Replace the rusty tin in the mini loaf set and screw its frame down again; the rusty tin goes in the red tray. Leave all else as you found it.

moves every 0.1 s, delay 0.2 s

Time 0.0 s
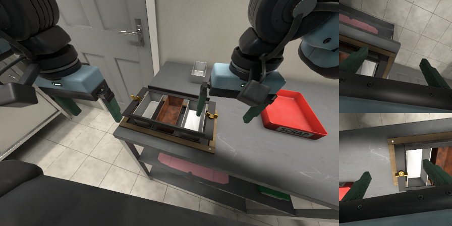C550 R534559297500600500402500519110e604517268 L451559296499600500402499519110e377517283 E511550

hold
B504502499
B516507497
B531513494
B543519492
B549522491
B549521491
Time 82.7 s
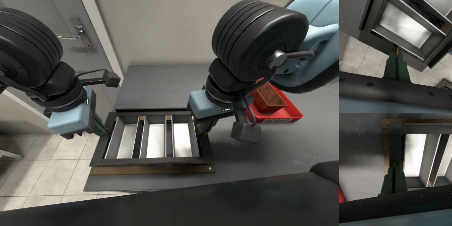C553 R523570288500600500403500475003e599526296 L451572286500600500531500405003e378521265 E494553

R500501500500556499500 L500501499500556500500
R500501500499556499500e502489497 L500501499500557500500
R500501500499556500500 L500501499500556500500
R501501500500557500500 L500501500500557500500e500507502
R501501500500557500500 L500501500500557500500
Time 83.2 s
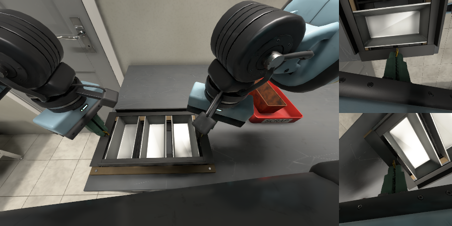C553 R523570288500600500417500556003e600521295 L451572286500600500450500413003e378525266 E494553

R501501500500556500500e501487495 L500501500501556500500
R501501500499557499500 L500501500501557500500
R501501500499556499500 L500501500501556500500e500506501
R501500500499557499500 L500501500501557500500
R501500500500557499500e500486495 L500501500501557500500
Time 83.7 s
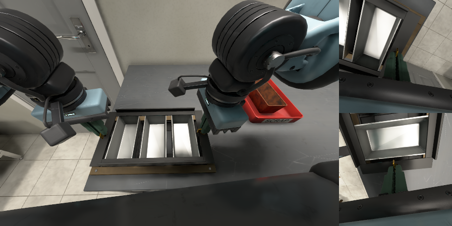C553 R523570288500600500497500600003e600516293 L451572286500600500401500490003e378528267 E494553

R501500499500556499500 L501501500501557500500
R501500499500552499500 L501501500501552500500e499506501
R501500499499533499500 L501501499500533499500
hold
R500500499499502500500 L501501499500502499500
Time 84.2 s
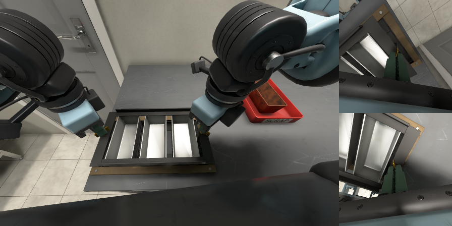C553 R523570288500600501584500554003e600510291 L451572286499600500440500580003e378531268 E494553

hold
hold
R501500499500500500539 L501501499500500499539
hold
R500500500
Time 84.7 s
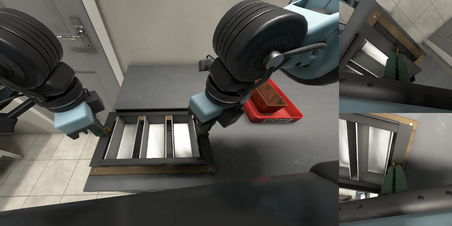C553 R523570288500600500590500545003e600509290 L451572286499600500449500586003e378532268 E494553

hold
L499500501500499500500
hold
R500500501500499500500
R498501510500493500500
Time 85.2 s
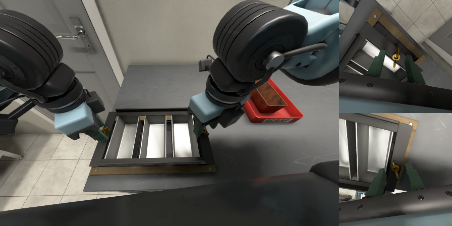C553 R523570288500600500590500544042e600509290 L451572286500600500449500586042e378532267 E494553

R497502520500487500500
R500501521500484500500
R506500519500484500500 L499500500500499500500
R510500515500484500500e509504497 L491498498500493500500
R512501510500484500500 L482495498500487500500
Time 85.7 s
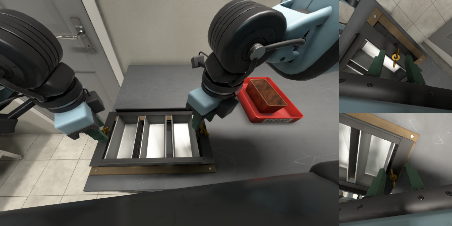C553 R523570295500600500579500561042e601513292 L451572286500600500449500586042e378532267 E494553

R512500502501484500500 L479496501500485500500
R512500494500484500500 L481499505500484500500
R513500491500484500500 L484500509500484500500
R513500492500484500500 L488500511500484500500
R507500489500484500500 L497500512500484500500
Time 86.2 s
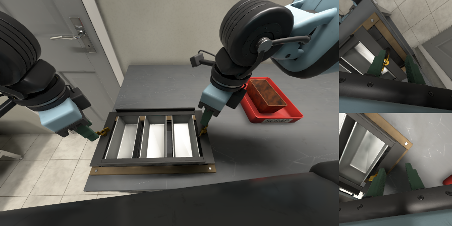C553 R528571297500600500560500580042e605515290 L443571286500600500432500573043e372532261 E494553

R499501486500484499500 L505501513500484501500
R492501485500484499500 L508501514500484500500
R488501486499484500500e488495506 L508500513500484500500e508495509
R483500493499484500500 L510500507500484500500
R480500500500484500500 L514500500501484500500
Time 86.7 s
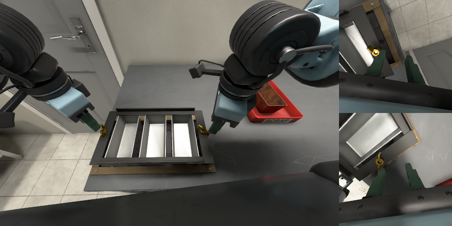C553 R530571292500600501534499594042e607516289 L442571293500600500413500550042e373532262 E494553

R477500502500484501500 L516500493501484500500
R477500503500484501500 L516500488500484500500
R481500507500484501500 L508500483500484499500
R487500512500484500500 L500500480500484499500
R492500516500485500500 L499500478499484499500
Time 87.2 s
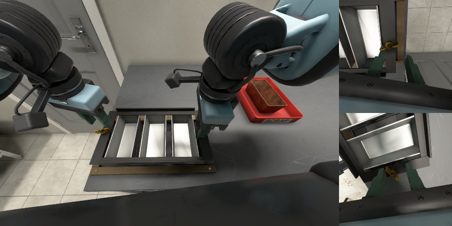C553 R519571291500600500501500600042e595516296 L449571291499600500402499519042e378530267 E494553

R497500517500485501500 L500500478499484500500
R504500513501484501500 L495500481500484500500e492494489
R511500508501484500500e510501496 L489500486500484500500
R514500506500484500500 L484500491499484500500
R515500506500484500500 L483500496499484500500
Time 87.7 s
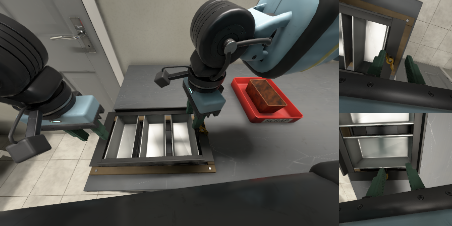C553 R517571297500600500475500597042e594518297 L448571281500600501400500491042e374528263 E494553

R514501501500484500500 L487501503499485500500
R511500493500484500500 L492501510500484500500
R508500486500484499500 L493500514500484500500
R506500482500484499500 L493500514500484501500
R498501482500484500500 L498500513500484501500
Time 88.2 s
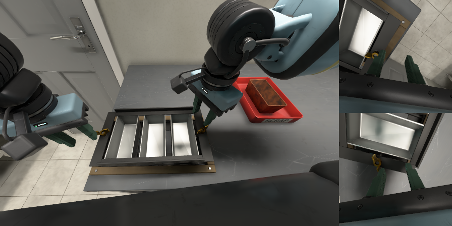C553 R523571298499600500447500585042e601521294 L441571281500600500407500462042e369529257 E494553

R489500484500484500500 L506500511500484500500
R485500483500484500500 L514500510500484500500
R485500482500484500500e484495506 L518500508500484500500e512492516
R484500487499484500500 L518500500501484500500
R484500495499485500500 L517500490501484500500
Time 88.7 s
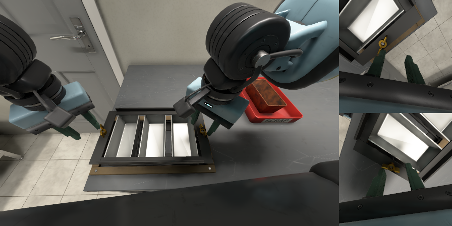C553 R521571289500600501424500565042e598521296 L443571287500600499423499437041e372528260 E494553

R482501502500485501500 L518500486500484499500
R483500506500484501500 L519500485500485499500
R490500510500484501500 L514501485500485500500
R499500513500484500500 L507501484499484500500
R503501515500484500500 L500500482499484499500
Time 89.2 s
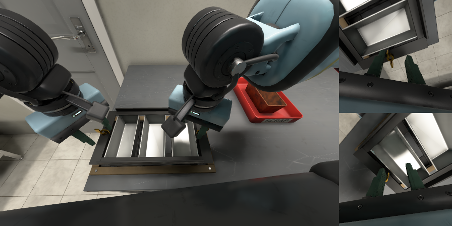C553 R512571287500600500408500540042e588521300 L452571283500600500445500417042e378525266 E494553

R503500516500484500500 L494500482500484499500e491494488
R506500512501484500500e508502498 L490500489500484500500
R511500506501484500500 L488500498499484500500
R516500500500484500500 L485500502499484500500
R519501495500484500500 L484500503500484500500
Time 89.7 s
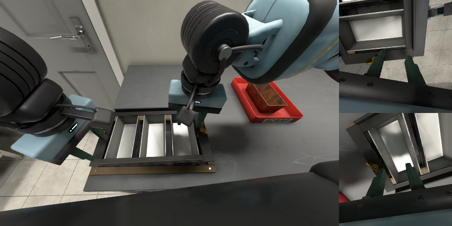C553 R513571294500600500401500511042e590524300 L452571275500600501472501404042e376522263 E494553

R514501489500484500500 L487500506500484501500
R508500483500484500500 L493500510500484500500
R506500479500484500500 L499500517500484500500
R507500478500484500500 L504500519500484500500
R503500479500484499500e498496500 L511500515500484500500
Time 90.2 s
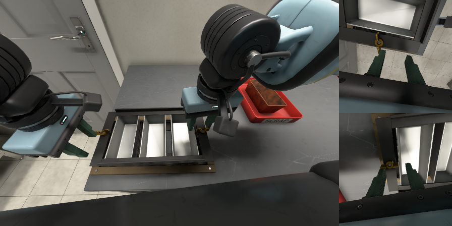C553 R520571290500600500402500481042e596526298 L445572278500600500502500400042e371523258 E494553

R497500483500485500500 L517501509500484500500e514491514
R489500486499485500500 L520501507500484500500e517489516
R484500489499484500500 L522500508501484500500e518492517
R486501496499484500500 L521500504500484500500
R489500504500484501500 L517500498500485500500
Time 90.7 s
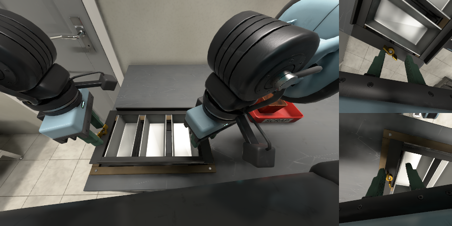C553 R520571280500600501411500454043e595525298 L451572284500600500532500405042e378520264 E494553

R489500510500484501500 L515500490500485500500
R489500512500484500500 L513500485500484499500
R493500512500484500500 L505500486500484499500
R499501511500484500500 L495500489500484500500
R507501513501484500500 L490500489500484500500
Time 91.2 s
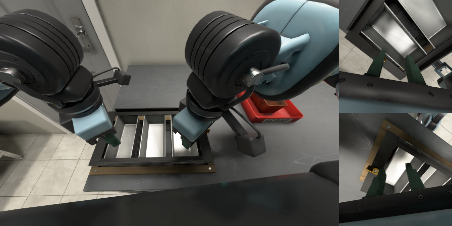C553 R514571282500600500429500429042e587527301 L461571282500600500558500419042e385517270 E494553

R514500514501484500500 L488500489500484500500e490496488
R517500507500484500500 L488500492499484500500e490496488
R519500498500485500500 L489500498499484500500
R521500494500484500500 L486501506500484500500
R521501495500485500500e520503491 L485500513500484500500
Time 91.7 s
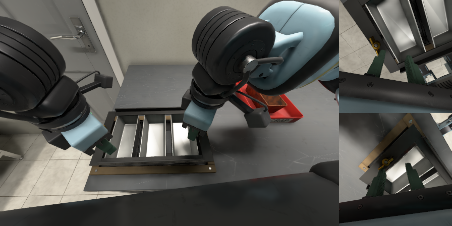C553 R519571287500600500457500410042e594531299 L456572277500600500581500442042e379516264 E494553

R509501501500491500500e510499495 L492500517500484501500
R496501508e496498501 L501500519500484501500
R494501508e492501503 L505501522500484500500
Re497501501 L504501521500486500500
L499500510501491500500
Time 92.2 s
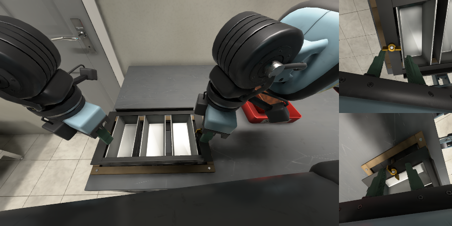C553 R523572288500600500473500404042e598532298 L452572284500600499595500469042e379517264 E494553

R500500500 L493500496
L493501492
hold
L500500500
hold
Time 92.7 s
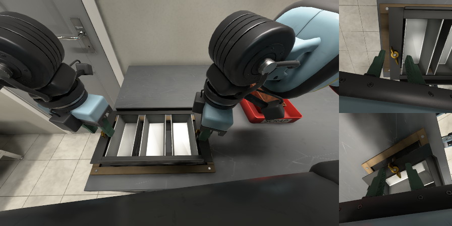C553 R523572288500600500472500404042e598532298 L451573286500600500598500480042e378517263 E494553

hold
hold
R500500500500500500460 L500500500500500500460
R500500500500500500460 L500500500500500500460
R500500500500500500460 L500500500500500500463
R500500500500500500472
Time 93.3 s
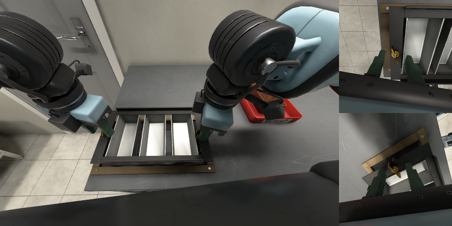C553 R523572288500600500472500404042e598532298 L451573286500600500598500479037e378517263 E494553

hold
hold
R500500500500512500500 L500500500500512500500
R500500500500535499500 L500500500500535500500
R500500500500550499500 L501500500500550500500
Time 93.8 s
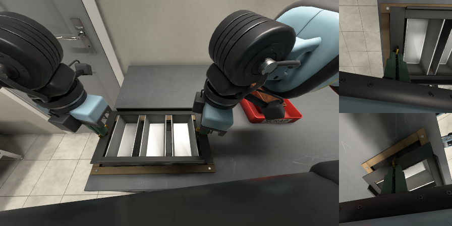C553 R523572288500600500472500404003e598532298 L451573286500600500598500479003e378517263 E494553

R499500501500555500500e501489498 L501500500500555500500e500506502
R499500501499557500500 L501500500500557500500
R499500501499557500500 L502500500500557500500
R499500501500556500500e501489498 L502500501500557500500e500508503
R499500501500556500500 L502500500500557500500
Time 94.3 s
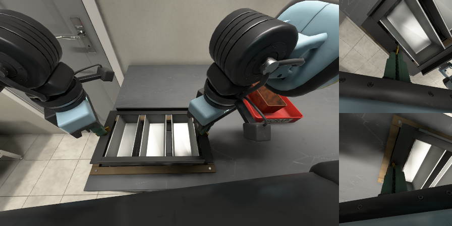C553 R523572288500600500405500468003e599527297 L450572286499600500540500408003e377521264 E494553

R499500501500557500500e502488497 L502500500500558500500
R499500501500557500500 L502500500500557500500
R499500501500545501500 L502500500500545500500e500504502
R499500501500522501500 L501500499500523500500
R499500501500507501500 L501500499
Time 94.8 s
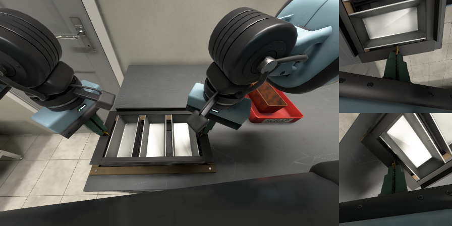C553 R523572288501600500423501563003e599522295 L450572287500600500443500418003e377525265 E494553

hold
hold
R499500501500501500540 L501500499500501500540
R499500501500501500540 L501500499500501500540
R499500501500501500540 L501500499500501500540
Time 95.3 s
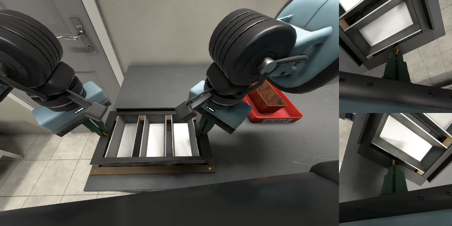C553 R523572288500600500430500571003e599522295 L450572287500600500434500425003e377525265 E494553

R500500500500500501537 L500500500500501500540
hold
R500500500500500500500
hold
hold
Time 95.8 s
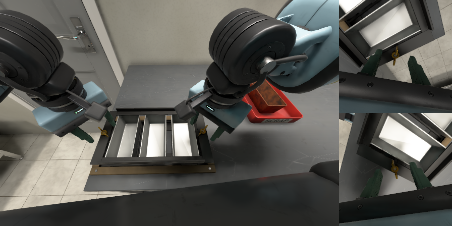C553 R523572288500600500430500572060e599522295 L451572287500600500433500426060e377525266 E494553

R500494500 L500494500
R500483500 L500483500
R501472498 L500472498
R502465496e501480493 L498464495
R506465490e503480491 L495464490
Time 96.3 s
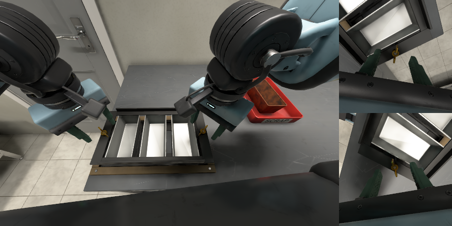C553 R523569289500600500430500572060e599520295 L451569287500600500433500425060e378524265 E494553

R510469482e507482489 L491469482
R511476479 L490476479
R509483481 L491483481
R506491488 L494491487
R503497496 L497497495
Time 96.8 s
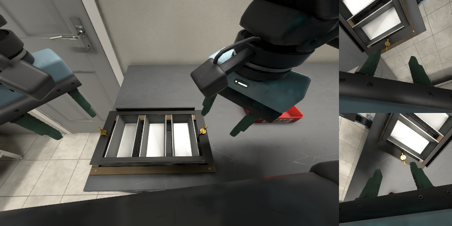C553 R526552282500600500430499572060e602510290 L447552280500600501433500425060e376516260 E494553

hold
R500500500
hold
hold
hold
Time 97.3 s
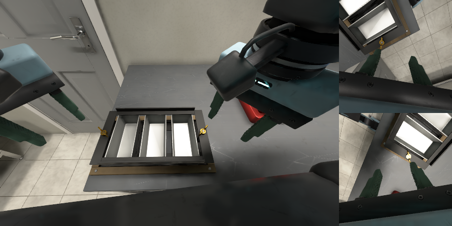C553 R528549278500600500430500572060e603509289 L446550277500600500433500425060e374515258 E494553

hold
hold
hold
hold
hold
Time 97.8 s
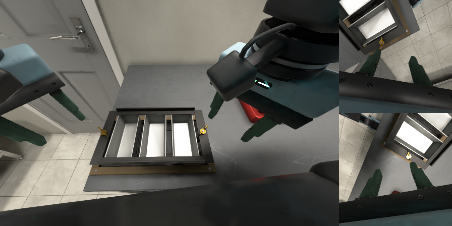C553 R528549278500600500430500572060e603509289 L446550277500600500433500425060e374515258 E494553

hold
hold
hold
hold
hold
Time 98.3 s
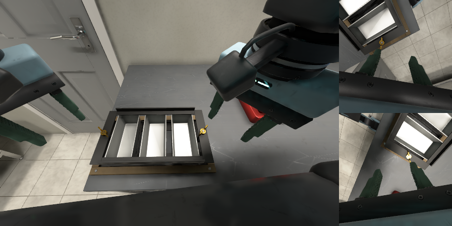C553 R528549278500600500430500572060e603509289 L446550277500600500433500425060e374515258 E494553

done
